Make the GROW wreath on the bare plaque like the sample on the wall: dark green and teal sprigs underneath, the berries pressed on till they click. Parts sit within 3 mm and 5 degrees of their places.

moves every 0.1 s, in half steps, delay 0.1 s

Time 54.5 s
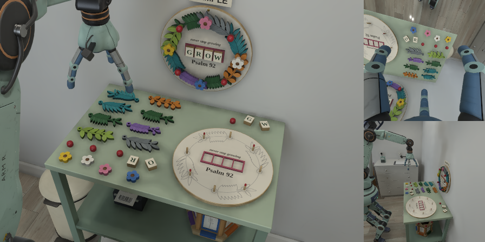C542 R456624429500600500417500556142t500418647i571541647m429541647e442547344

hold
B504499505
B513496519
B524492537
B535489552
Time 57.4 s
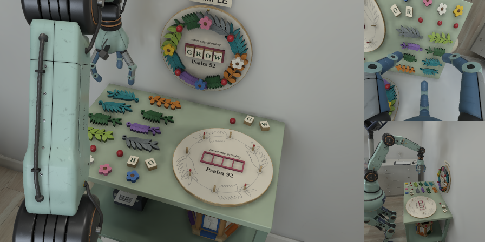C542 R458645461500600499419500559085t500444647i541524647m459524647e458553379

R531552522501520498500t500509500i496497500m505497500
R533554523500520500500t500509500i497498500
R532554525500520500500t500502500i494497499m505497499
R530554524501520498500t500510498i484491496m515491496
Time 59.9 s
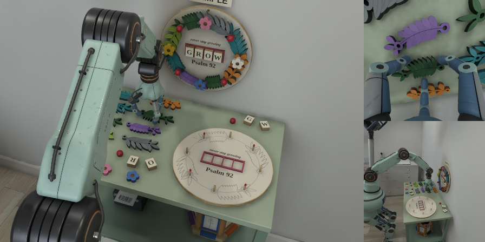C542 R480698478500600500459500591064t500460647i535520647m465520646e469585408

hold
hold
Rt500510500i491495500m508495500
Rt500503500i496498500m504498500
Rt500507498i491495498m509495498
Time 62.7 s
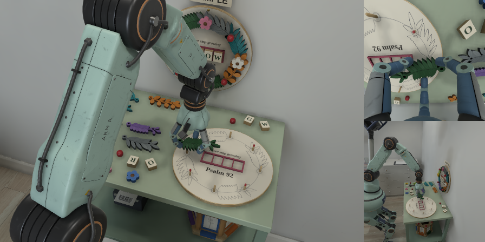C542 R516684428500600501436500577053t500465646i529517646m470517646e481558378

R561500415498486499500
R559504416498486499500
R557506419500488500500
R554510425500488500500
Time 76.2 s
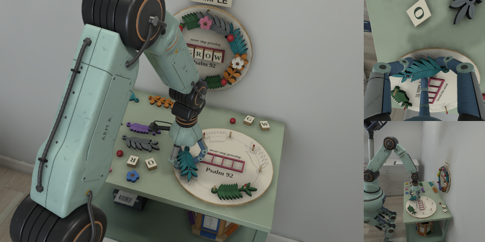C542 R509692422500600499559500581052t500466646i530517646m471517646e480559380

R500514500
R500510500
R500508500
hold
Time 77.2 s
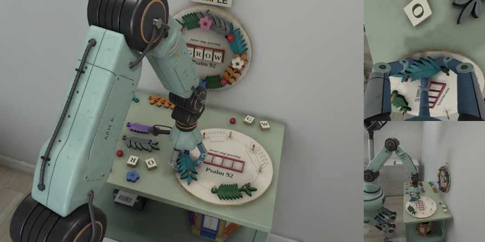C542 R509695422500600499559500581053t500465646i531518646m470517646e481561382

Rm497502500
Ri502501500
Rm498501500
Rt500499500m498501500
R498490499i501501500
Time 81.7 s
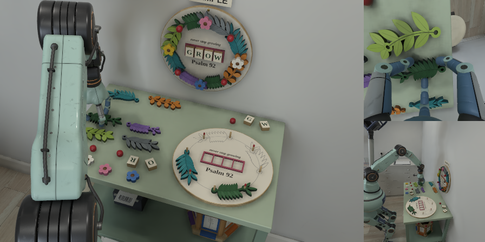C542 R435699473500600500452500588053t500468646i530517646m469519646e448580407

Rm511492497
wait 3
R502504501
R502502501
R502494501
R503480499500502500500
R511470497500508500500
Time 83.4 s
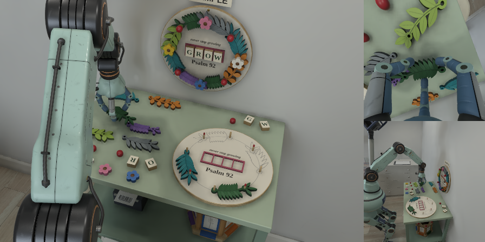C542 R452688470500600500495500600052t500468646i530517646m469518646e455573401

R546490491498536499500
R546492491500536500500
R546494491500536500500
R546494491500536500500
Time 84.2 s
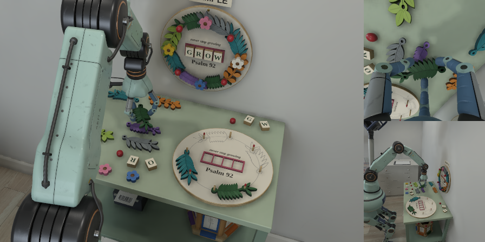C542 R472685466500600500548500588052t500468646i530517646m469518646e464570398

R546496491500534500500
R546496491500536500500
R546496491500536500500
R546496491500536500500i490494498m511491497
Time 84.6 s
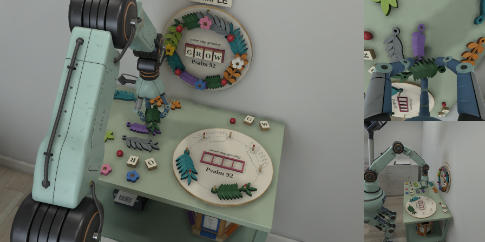C542 R482684464500600500570500571052t500468646i530517646m469518646e468569396

R546498491500536500500
R546498491500536500500
R548498492498536499500
R548498492500536500500
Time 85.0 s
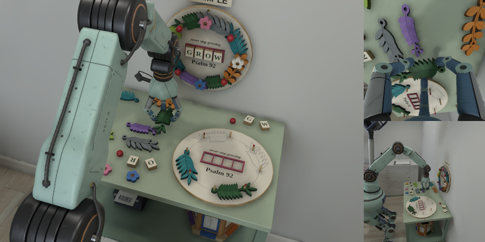C542 R493684463500600500587500549052t500468646i529517647m468518647e473569395

R546498491500536500500
R546498491501536498500
R546498491501534498500
R546498491500536500500
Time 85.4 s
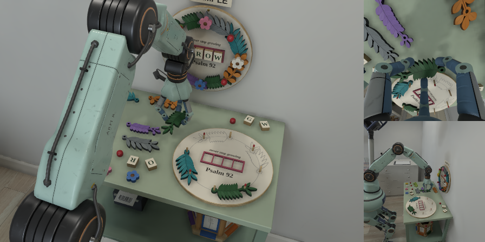C542 R503684461500600500597500523052t500468646i529517647m468518647e477570395

R546500491500536500500
R546500491500536500500
R546500491500536500500
R546500491500536500500
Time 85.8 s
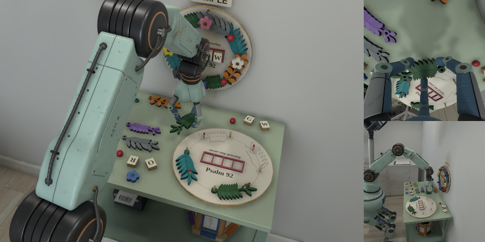C542 R513683459500600500600500495052t500468646i529517647m468518647e482572394

R546502491500534500500
R548502492501536498500i491493497m512493497
R546502491499536497500
R546504491500536500500
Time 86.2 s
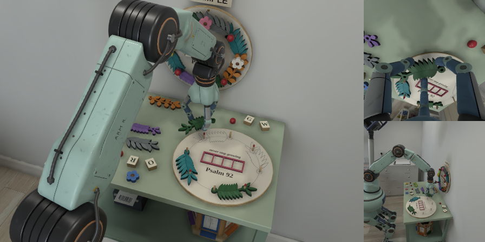C542 R524684457500600500595500469052t500468646i529517647m468518647e486574394

R546504491500536500500
R545506493500534500500
R542510491500532500500
R533512494501524498500
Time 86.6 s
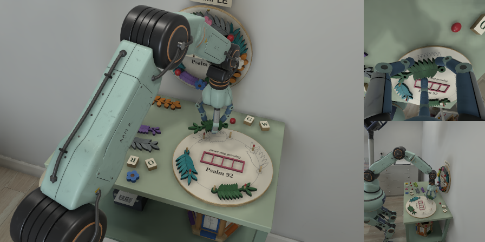C542 R534685456500600500583500444052t500468646i530517647m469518647e491577394

R521516496501516498500
R510512499500508500500
hold
R500502500
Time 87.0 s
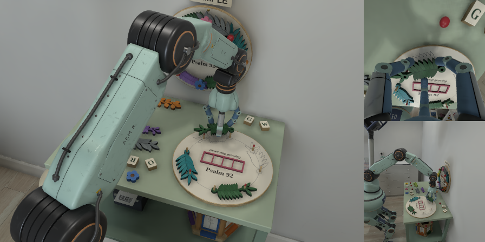C542 R538688455500600500577500436052t500468646i530517647m469518647e494580394

hold
hold
R501500503
R500502504500498500500
R498506503
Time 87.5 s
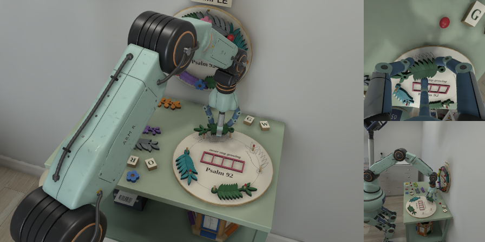C542 R538688455500600500577500436052t500468646i530517647m469518647e494580394

R499506502
R500506500
R500506500
R500506500
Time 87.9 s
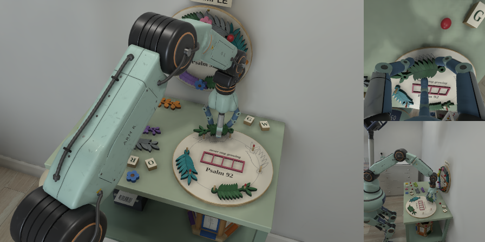C542 R538689456500600500577500437052t500468646i530517647m469518647e495581395

R500506500
R500504500i490494497m511492496
hold
hold
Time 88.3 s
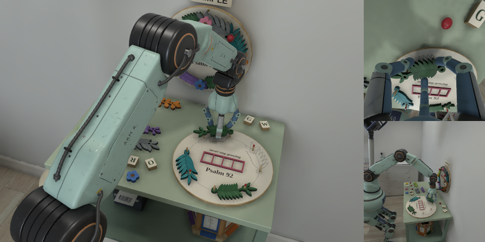C542 R538690456500600500577500437052t500468646i530517647m469518647e495581395

R500504500
R500508500
R500512500
R500514500
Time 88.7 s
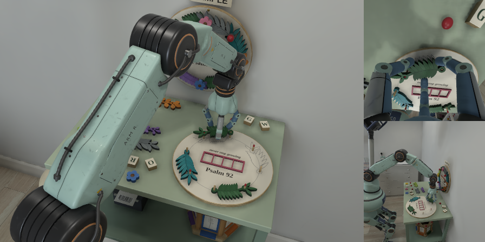C542 R538691456500600500577500437052t500468646i530517647m469518646e495582395

R500514500
R500514500
R500512500
R499508502
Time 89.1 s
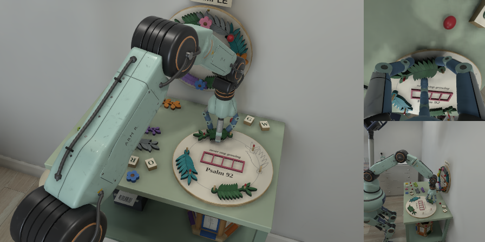C542 R538695455500600500577500437052t500468646i530517647m469518646e496583396

hold
R500500500
hold
hold
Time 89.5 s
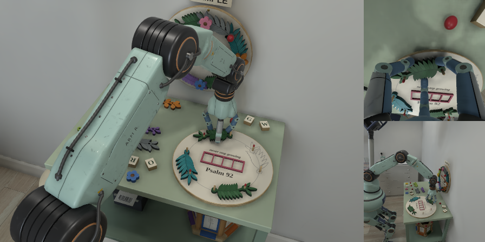C542 R538695456500600500577500437052t500468646i530517647m469518646e496584397

Rt500505499i495497499m505496499
Rt500501500i499500500m501500500
Rt500498500i502501500m498501500
Rt500496500i504502500m497502500
Rt500488500i509505500m491505500
Rt500475500i519511500m480511500
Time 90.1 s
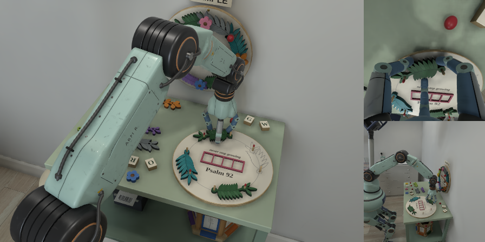C542 R538695456500600500577500437057t500465647i532518647m467520647e496584397

Rt500472500i523514500m477513500
Ri518511499m484509499
Ri510506499m492504499
hold
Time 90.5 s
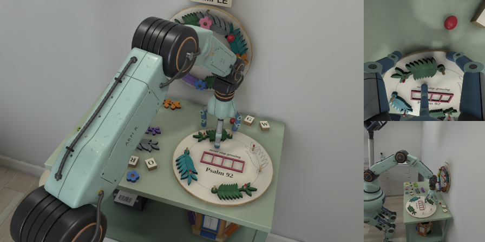C542 R538695456500600500577500437108t500438647i553531647m446531647e496584397

hold
hold
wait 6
R500492500
R499476497
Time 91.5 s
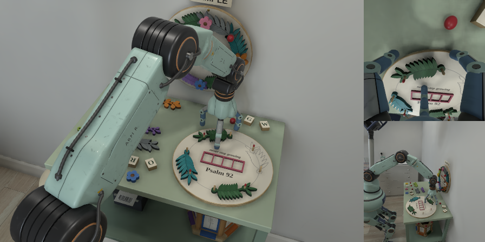C542 R538695456500600500577500437114t500435647i556533647m444532646e496584397

R478464502500494500500
R445462513498484499500
R418468527498476499500
R402478539500472500500
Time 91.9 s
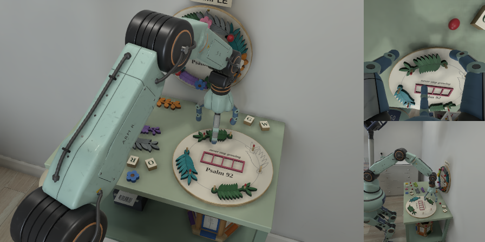C542 R532689457500600500581500441114t500435647i556533647m444532646e492579395

R400488547499472502500
R400492552499470502500
R401496554500470500500
R400498556502470501500
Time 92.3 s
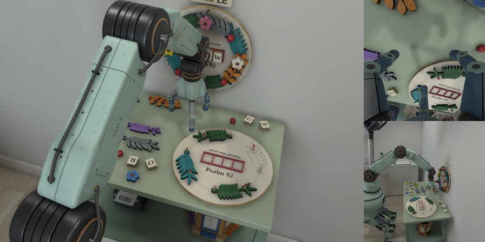C542 R510685466500600499592499460114t500435647i556533647m444532646e481576398

R401500557501470503500
R404502556499470502500
R401506557500470500500
R401506557502470501500
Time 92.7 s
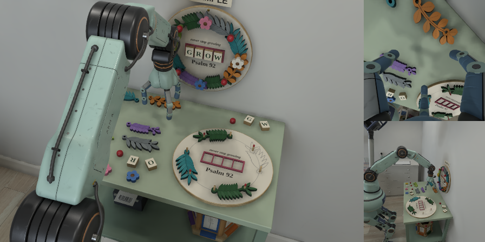C542 R489685478500600499598500482114t500435647i556533647m444532646e472580404

R404508556502472501500
R405512559500472500500
R408516558500472500500
R412518554501472503500
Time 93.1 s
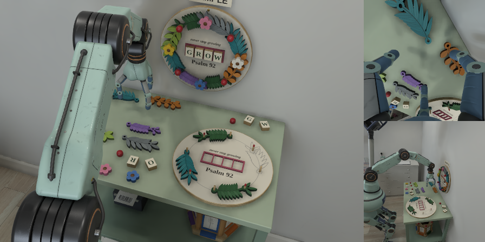C542 R467687491501600499600499505114t500435647i556533647m444532646e462589412

R431520542501478503500
R458524527502488501500
R479520513502494501500
R493508505
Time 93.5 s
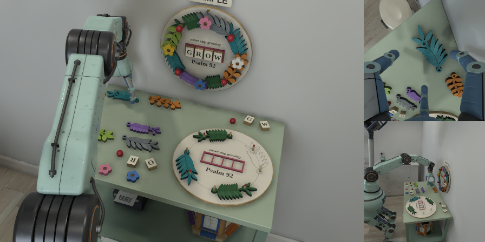C542 R452691500500600499598500520114t500435647i556533647m444532646e454602418

hold
hold
R500514500
R498526499
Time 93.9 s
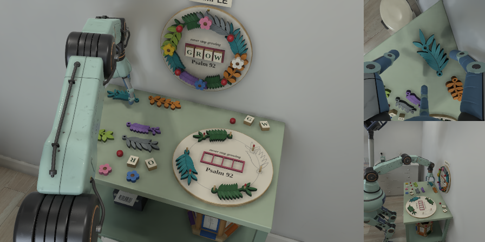C542 R451692501500600500598500522114t500435647i556533647m444532646e454603418

R498528499
R501522498
R500512496
R497504494
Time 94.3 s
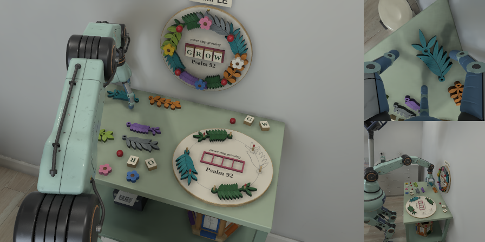C542 R450698500500600500598500522114t500435647i556533647m444532646e454605419

R495500488
R494500483
R495498481
R495498481
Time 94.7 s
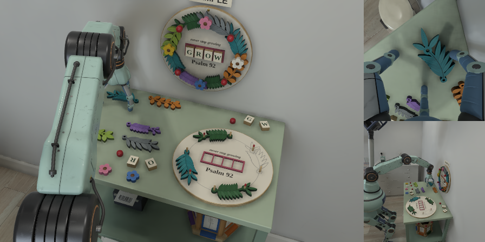C542 R450698498500600500598500522114t500435647i556533647m444532646e454602418

R496500486
R498500492
R497498496
R500492500
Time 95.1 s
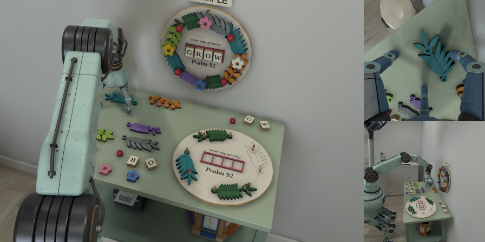C542 R449698495500600500598500522114t500435647i556533647m444532646e453598416

R501482503
R503476504
R501484503
hold
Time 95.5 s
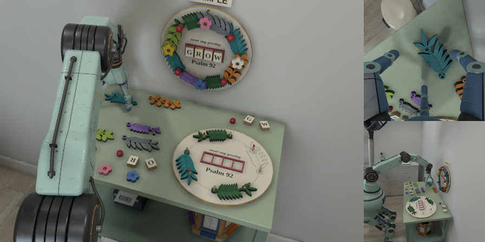C542 R449695495500600500598500522114t500435647i556533647m444532646e453596416

hold
hold
R503496502500494500500t500509500i495497500m506497500
R504494505500486500500t500515500i489494500m511494500
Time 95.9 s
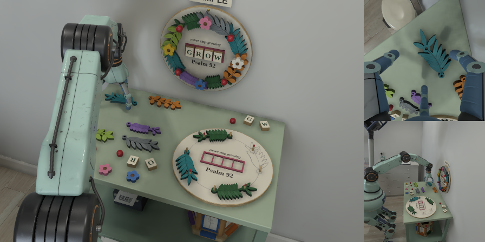C542 R449694495500600500598500522114t500435647i556533647m444532646e453596416

R505494507500478500500t500513500i489494500m511494500
R506496510498472499500i489494500m511494500
R508494514500466500500i490494500m511494500
R510496515500460500500t500502500i490494500m510494500
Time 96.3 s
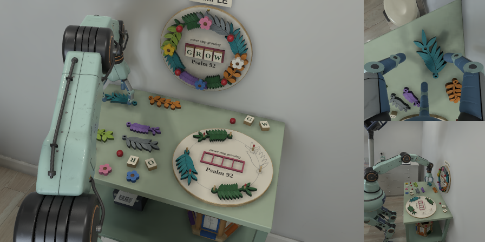C542 R450693497500600499592500540086t500449647i544526646m456525646e454598416

R512498516500458500500t500504500i496497500m504497500
R512498516500456500500t500509500i496497500m503498500
R510498515501456498500t500503499i496497499m505497499
R510500515501460498500t500511498i484491496m516491496
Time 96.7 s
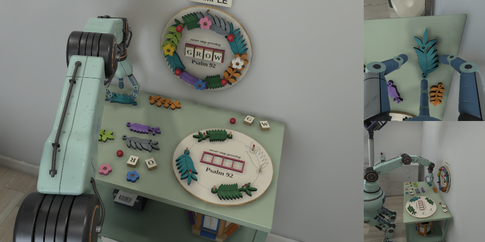C542 R453692501500600500574500567071t500455647i537521647m463521646e455602418

R508502514500466500500t500503500i497498500m503498500
R508504511500470500500t500513498i488493497m511494497
R507502508500478500500t500499501i507504502m492505502
R504504505500484500500
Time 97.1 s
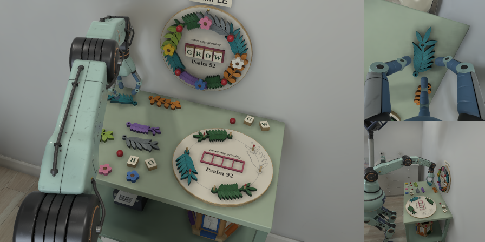C542 R454692504500600500554500584050t500463645i527515645m473515644e455607419

R501504503
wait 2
Ri501501500
R500502500
R500514496500498500500
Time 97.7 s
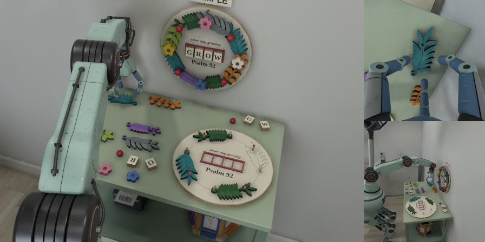C542 R455693504500600500550500586065t500459647i535520646m465520646e455608420

R498528492
R498530495
R498524499
R500514500
